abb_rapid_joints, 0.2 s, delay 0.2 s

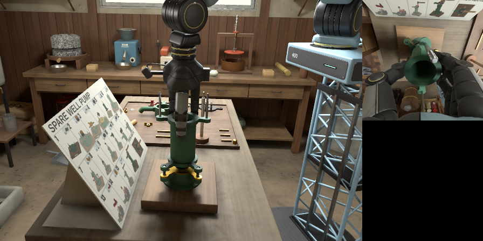R joints -31 42 -10 98 5 42 126, 690 263 1087, -2 -6 -100, -28 -96 7, 65, tips 0 -46 175, 30 27 178, 0 42 178, -30 31 179. Torso joints 708. Base. Camera 859 985 1392, -21 -90 -37, -98 21 2
MoveAbsJ [-31.0,42.3,-9.9,98.3,5.5,42.5,125.7], vmax, fine, tool0;
g_MoveTo 64.7;
Set_thumb [0.0,-45.5,174.9];
Set_index [30.3,27.1,178.3];
Set_middle [0.0,42.5,178.4];
Set_ring [-30.3,31.2,179.1];
Set_torso [707.6];
Set_base [0.0,0.0,0.0];

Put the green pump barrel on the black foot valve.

MoveAbsJ [-31.0,42.6,-9.8,98.5,5.7,41.9,125.6], vmax, fine, tool0;
g_MoveTo 49.7;
Set_thumb [0.0,-18.3,169.1];
Set_index [30.3,12.0,173.4];
Set_middle [0.0,24.4,174.5];
Set_ring [-30.3,12.2,173.1];
